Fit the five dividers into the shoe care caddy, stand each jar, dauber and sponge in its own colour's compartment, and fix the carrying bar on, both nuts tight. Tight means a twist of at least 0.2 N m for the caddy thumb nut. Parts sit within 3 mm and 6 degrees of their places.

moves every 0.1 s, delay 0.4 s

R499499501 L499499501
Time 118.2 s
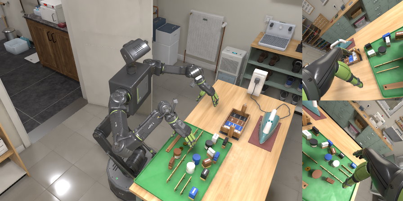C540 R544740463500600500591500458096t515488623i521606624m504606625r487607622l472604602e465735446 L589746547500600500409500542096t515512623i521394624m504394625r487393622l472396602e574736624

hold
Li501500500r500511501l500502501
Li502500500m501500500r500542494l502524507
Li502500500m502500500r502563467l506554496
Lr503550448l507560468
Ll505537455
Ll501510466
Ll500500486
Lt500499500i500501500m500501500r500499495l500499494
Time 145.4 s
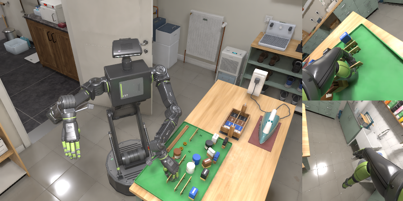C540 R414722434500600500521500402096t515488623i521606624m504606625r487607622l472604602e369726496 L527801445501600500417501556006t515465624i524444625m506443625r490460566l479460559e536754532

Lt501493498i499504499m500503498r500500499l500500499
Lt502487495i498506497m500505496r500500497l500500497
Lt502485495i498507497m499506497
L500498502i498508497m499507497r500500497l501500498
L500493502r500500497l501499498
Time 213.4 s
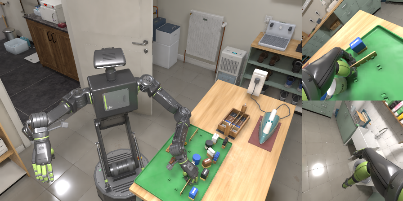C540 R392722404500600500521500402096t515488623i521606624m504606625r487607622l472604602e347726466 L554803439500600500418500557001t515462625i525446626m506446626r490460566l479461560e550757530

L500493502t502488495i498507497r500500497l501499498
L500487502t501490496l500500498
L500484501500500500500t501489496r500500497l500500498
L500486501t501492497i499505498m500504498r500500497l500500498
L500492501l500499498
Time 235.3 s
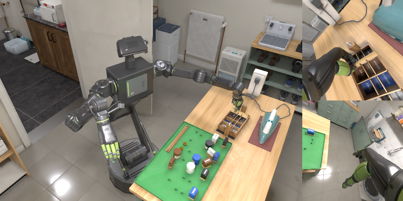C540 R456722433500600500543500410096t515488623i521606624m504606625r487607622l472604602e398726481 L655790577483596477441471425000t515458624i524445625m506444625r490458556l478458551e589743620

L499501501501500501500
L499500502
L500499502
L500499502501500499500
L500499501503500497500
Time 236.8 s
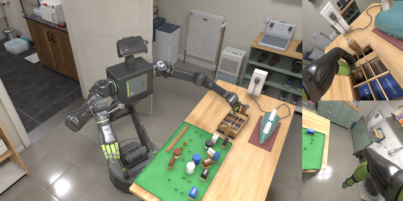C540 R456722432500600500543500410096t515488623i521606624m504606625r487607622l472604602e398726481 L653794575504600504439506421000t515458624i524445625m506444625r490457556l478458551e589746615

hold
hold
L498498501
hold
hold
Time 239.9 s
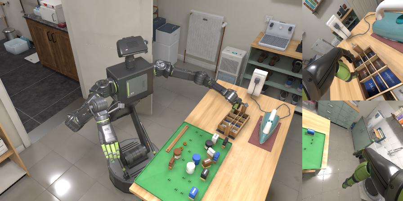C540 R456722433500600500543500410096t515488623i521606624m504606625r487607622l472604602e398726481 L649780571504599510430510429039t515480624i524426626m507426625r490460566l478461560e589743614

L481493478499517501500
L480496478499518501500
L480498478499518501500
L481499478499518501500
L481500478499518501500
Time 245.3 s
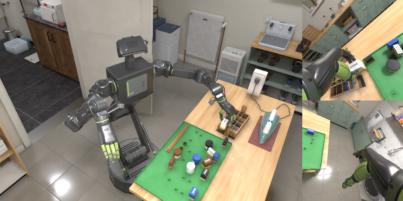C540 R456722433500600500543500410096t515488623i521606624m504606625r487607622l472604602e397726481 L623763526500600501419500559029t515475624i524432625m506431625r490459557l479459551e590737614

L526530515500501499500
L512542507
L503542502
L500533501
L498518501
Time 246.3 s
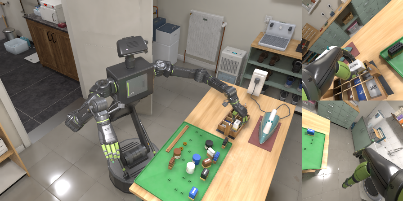C540 R456722433500600500543500410096t515488623i521606624m504606625r487607622l472604602e397726481 L645781538501600501421501562029t515475624i524432625m506431625r490457556l478458550e590742621

L499507500500499501500
L500508500
L500507500
hold
hold
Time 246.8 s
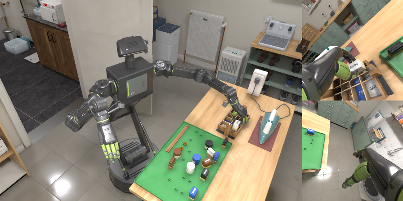C540 R456722433500600500543500410096t515488623i521606624m504606625r487607622l472604602e397726481 L645783538501600501421500562029t515475624i524432625m506431625r490457556l478458550e590742621

hold
hold
L499499501
L498499501t500488497i499507498m500504499
hold
hold
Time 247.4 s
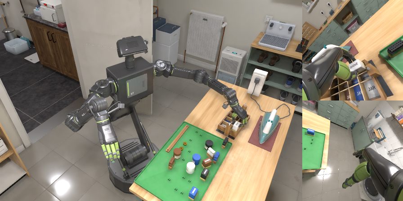C540 R456722433500600500543500410096t515488623i521606624m504606625r487607622l472604602e397726481 L645785538500600501421500561029t515475624i524432625m506431625r490457556l478458550e589743620

hold
L500505501
L500512501
L499515500t502489497
L499512500t502491498i499505499m500503499
L499507501t501497500i500502500m500501500
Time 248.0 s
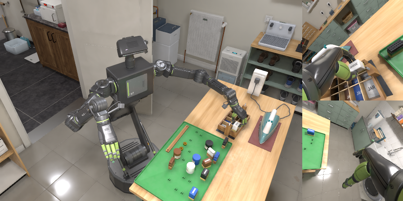C540 R456722433500600500543500410096t515488623i521606624m504606625r487607622l472604602e397726481 L645786538500600501421500561028t514475624i524432625m506431625r490457556l478458550e589744621

Lt500501500i500499500m500499500
L499499501t499503500i500497500m500497500
Lm500497500
hold
Lt500501500i500499500r500502504l500501503
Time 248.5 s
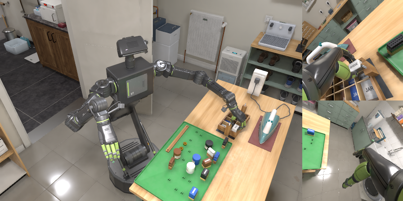C540 R456722433500600500543500410096t515488623i521606624m504606625r487607622l472604602e397726481 L645792538500600501421500561030t515476624i524431625m506431625r490457556l478458550e589746620

Lt501501500i500499500r500501503
Li500499500r500502507l501502506
Ll501501503
Lr500500504
L499496501r500500502l500500502
L498484500r500500502
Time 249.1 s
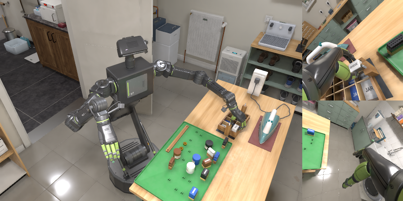C540 R456722433500600500543500410096t515488623i521606624m504606625r487607622l472604602e397726481 L645792538500600501421500561036t514479624i524428625m506428625r490458559l478459553e589746620

L497469499t500506500i500494500m500493500
L492459496500499500500t500511500i500489500m500488500r500500501l500500502
L485456492i500490500m500490500
L475463485e502487491
L467474480
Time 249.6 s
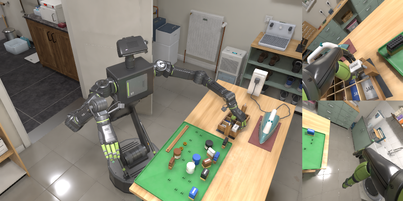C540 R456722433500600500543500410096t515488623i521606624m504606625r487607622l472604602e397726481 L645790537500600501421500561036t515479624i524428625m506428625r490459565l478461558e589745621

L462488477500499501500
L460501475
L460511475500499500500
L461515476500498500500
L461517476
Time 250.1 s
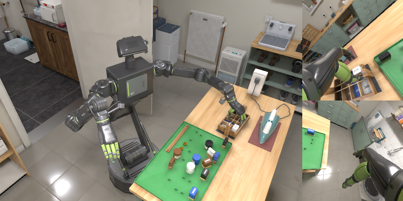C540 R456722433500600500543500410096t515488623i521606624m504606625r487607622l472604602e398726481 L633770530501600500420500560059t515490624i524416625m506416625r490459566l478461559e590739615

L461518476e494508477
L461518476500499500500
L463517477
L469515481500499501500
L478511487
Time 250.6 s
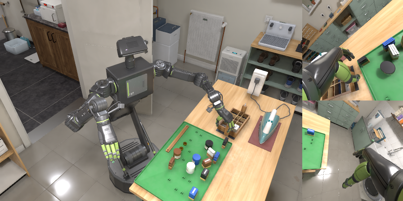C540 R456722432500600500543500410096t515488623i521606624m504606625r487607622l472604602e398726481 L611777515500600500419500558059t515490624i524416625m506416625r490459566l478461559e588744605

L488506494
hold
hold
L500499502500500500500
hold
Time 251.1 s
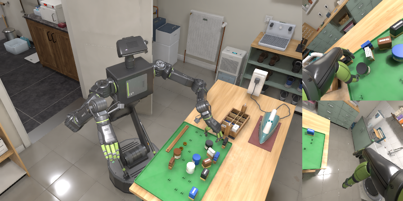C540 R456722432500600500543500410096t515488623i521606624m504606625r487607622l472604602e397726481 L595785505500600500418500557059t515490624i524416625m506416625r490459566l478461559e584749596

L500502501
L501509501
L501515502
L501518502
L501517501t500487500i500512500m500512500
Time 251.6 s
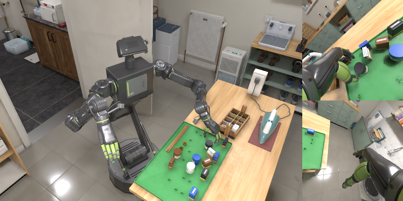C540 R456722432500600500543500410096t515488623i521606624m504606625r487607622l472604602e397726481 L594786505500600500418500557059t515490624i524416625m506416625r490459566l478461559e584749595

L500515501
L499510501t500497500i500504500m500504500
Lt501497500
Lt502489498i499502499m500500499r500500497l501500498
Lt502484497i499506499m500505498
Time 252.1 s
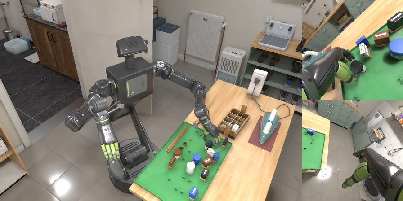C540 R456722432500600500543500410096t515488623i521606624m504606625r487607622l472604602e397726481 L594795505500600501418499557043t515483624i524425626m506425625r490459566l478461559e582753596

Li499507499r500500497l501499497
Lt501484497i499511498m500509498r500500497
Ll500500498
Lr500500497l500500498
Li499510499l500500498
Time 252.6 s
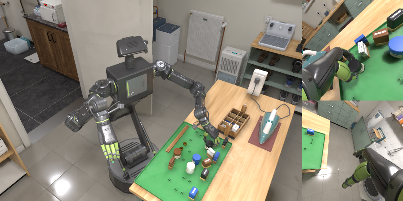C540 R456722432500600500543500410096t515488623i521606624m504606625r487607622l472604602e397726481 L594796505500600500418500557042t515481624i524423625m506424625r490459563l479460557e582754596

L500499502m500507499r500499497l500499498
hold
L501490502r500499498l500499498
L502475504e505486499
L506460508
L511454515r499499499l500500499
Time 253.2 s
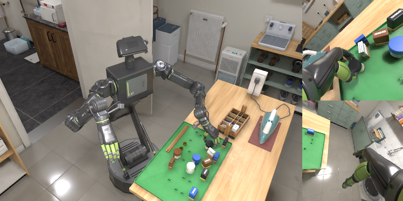C540 R456722432500600500543500410096t515488623i521606624m504606625r487607622l472604602e397726481 L594796505500600500418500557041t515481624i524424625m507425625r490459558l478459553e582754596

L517457523500499500500
L523463531500498500500
L528472536500498500500
L531480539500498500500
L532488541500497500500
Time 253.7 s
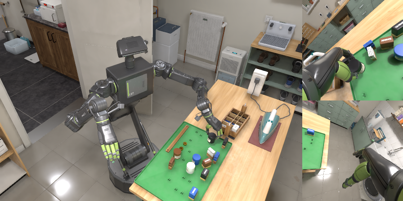C540 R456722432500600500543500410096t515488623i521606624m504606625r487607622l472604602e397726481 L599777511500600500417500556041t515481624i524424626m507425625r490458556l478459551e586745601

L532493542500497500500e504491536
L532497542500497500500
L533499542500497500500
L532502541500497500500
L532502542500497500500
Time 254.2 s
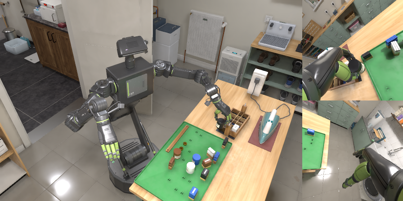C540 R456722433500600500543500410096t515488623i521606624m504606625r487607622l472604602e397726481 L614768529500600500415500552041t515481624i524424626m507425625r490458556l478459551e590741615

L532503542500498500500
L532503542500498500500
L532503541500497500500
L532503541500497499500
L532507540500497499500
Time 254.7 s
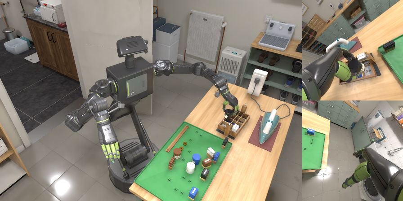C540 R456722433500600500543500410096t515488623i521606624m504606625r487607622l472604602e397726481 L634769555500600500412500548041t515481624i524424626m507425625r490458556l478459551e589737639

L530513539500497500500
L523519531500498500500
L514524519
L506520509500499499500
L501509503
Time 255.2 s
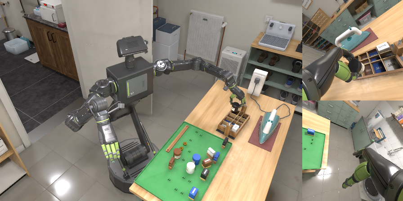C540 R456722433500600500543500410096t515488623i521606624m504606625r487607622l472604602e398726481 L652774577499600500410499543041t515481624i524424626m507425625r490458556l478459551e585734650

hold
hold
hold
hold
hold
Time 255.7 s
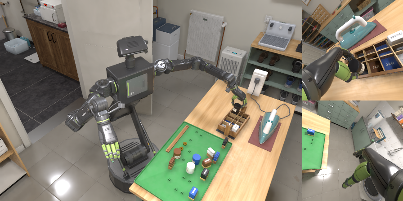C540 R456722433500600500543500410096t515488623i521606624m504606625r487607622l472604602e398726481 L657783582500600500409500542041t515481624i524424626m507425625r490458556l478459551e584734652

L498498499
hold
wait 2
L499505501
L498512502
L498515501
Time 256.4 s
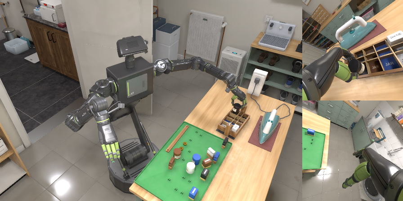C540 R456722433500600500543500410096t515488623i521606624m504606625r487607622l472604602e398726481 L656783582500600500409500542041t515481624i524424626m507425625r490458556l478459551e584734652

L499515501
L499516500
L499514500t501488498i499507499m500506498
L499508500t500496500i500502500m500502500
L499501501t500501500i500499500m500499500
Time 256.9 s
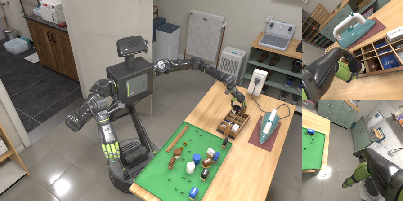C540 R456722433500600500543500410096t515488623i521606624m504606625r487607622l472604602e398726481 L656789582500600500409500542041t515481624i524424626m507425625r490458556l478459551e584735652

Lt500503500i500497500m500497500
Lt500504500i500495500m500495500
hold
Li500499500m500498500r500502502l501501502
Lr500501504l500501503
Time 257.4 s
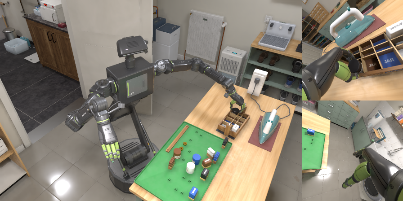C540 R456722433500600500543500410096t515488623i521606624m504606625r487607622l472604602e398726481 L656794582500600500409500542046t515483624i524422626m507423625r490458556l478459551e584737651

Ll501503504
Lr500501506l501501505
hold
Lr500501505l500499503
Lr500500502l500500502
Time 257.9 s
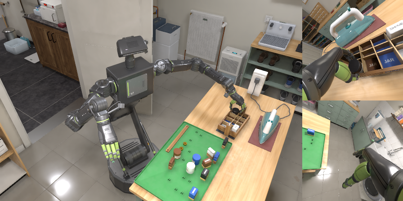C540 R456722433500600500543500410096t515488623i521606624m504606625r487607622l472604602e398726481 L656794582500600500409500542052t514486624i524419626m507420625r490459560l478460554e584737651

L499496500t501495500i500505500m500505500r500500502
L498482499i499503500m500503500r500499500
L496467497i500504500m500504500e501490501
L492457492500502500500t500495499i500503499m500503499
L488454485500503500500t500501500i500501500m500501500
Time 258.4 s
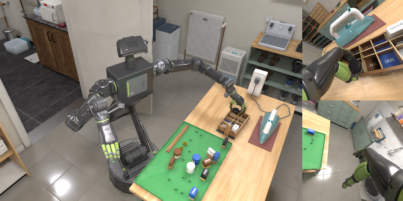C540 R456722433500600500543500410096t515488623i521606624m504606625r487607622l472604602e398726481 L656794582500600500409500542051t514486624i524420626m507420625r490460566l478461559e584737651

L483458477500504500500t500501500r500500501
L479465470500506501500
L476475464500507501500i500501500
L473484459500507500500i500501500
L472492458500507500500
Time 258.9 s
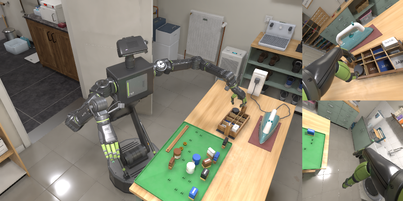C540 R456722433500600500543500410096t515488623i521606624m504606625r487607622l472604602e398726481 L652772575500600500411500545042t515481624i524424626m507425625r490459566l478461559e586733649

L471496458500508500500
L471501457500508500500
L472505457500508500500
L472508458500508500500e502507470
L472509458500508500500e501505469
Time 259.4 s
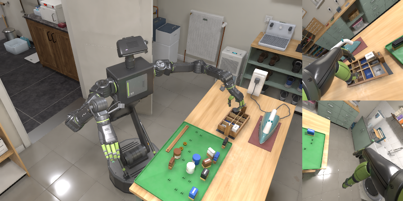C540 R456722433500600500543500410096t515488623i521606624m504606625r487607622l472604602e398726481 L637765553499600500418500557042t515482624i524425626m507425625r490459566l478461559e589736636

L472510458500507500500
L472510458500507500500
L472510458499508500500
L472511459499508500500
L472511459500507500500
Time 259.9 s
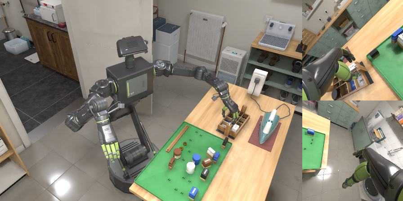C540 R456722433500600500543500410096t515488623i521606624m504606625r487607622l472604602e398726481 L622769529500600501427499569042t515482624i524425626m507425625r490459566l478461559e590740619

L473510459500507500500
L473510459500508500500e489501464
L472511459499508500500
L472510459499507500500
L473511459500507500500
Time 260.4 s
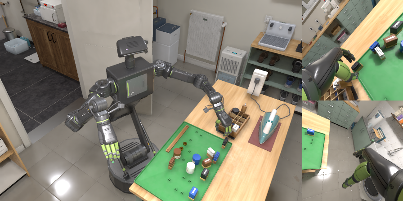C540 R456722432500600500543500410096t515488623i521606624m504606625r487607622l472604602e397726481 L607776505499600501438499579042t515482624i524425626m507425625r490459566l478461559e586744599

L473510459499508499500
L473510461499508499500
L477508467499506500500
L483506474499504500500
L491503487499502500500
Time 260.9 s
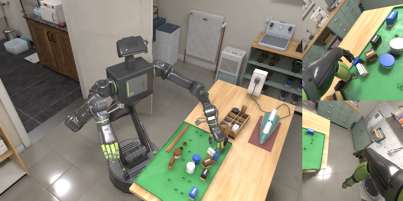C540 R456722432500600500543500410096t515488623i521606624m504606625r487607622l472604602e397726481 L593781484499600501449499586042t515482624i524425626m507425625r490459566l478461559e579744583

hold
hold
L501499502500500500500
hold
L500503501
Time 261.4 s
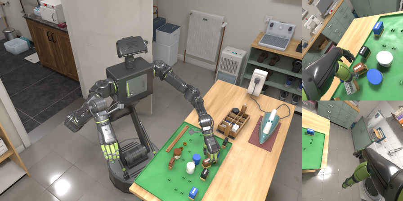C540 R456722432500600500543500410096t515488623i521606624m504606625r487607622l472604602e397726481 L584785469500600501457499590042t515482624i524425626m507425625r490459566l478461559e569744568

L502513501
L502520501t500489500i500506500m500511500
L501520502
L501514502t500496500i500506500m500506500
Lt500501500
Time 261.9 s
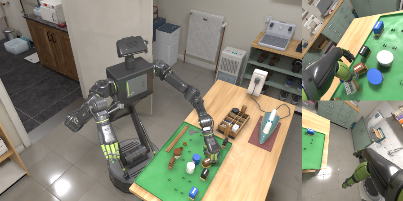C540 R456722432500600500543500410096t515488623i521606624m504606625r487607622l472604602e397726481 L585788469500600501457499590042t515482624i524425626m507425625r490459566l478461559e568745568

Lt500495499m499504499r500500499
L500500502t501489498i499504499m499506498r500500497l501500498
L500500502t501485496i499505498m500507497
Lt501486497r500500497l501500497
Lt501486497i500506499m500508498r500500497
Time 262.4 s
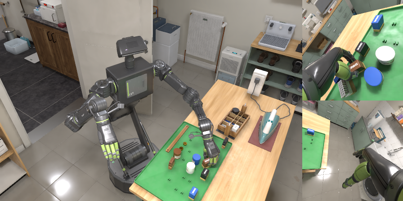C540 R456722432500600500543500410096t515488623i521606624m504606625r487607622l472604602e397726481 L585794469500600501457499590031t515477625i524431626m507432626r490459566l478461559e567748568

Lr500500497l501500498
Lr500500497l500500498
L501490502
L502473504r500499497l500500498
L505457508499499500500e510481502
L509450513500498500500r500499497l500499498e512477507
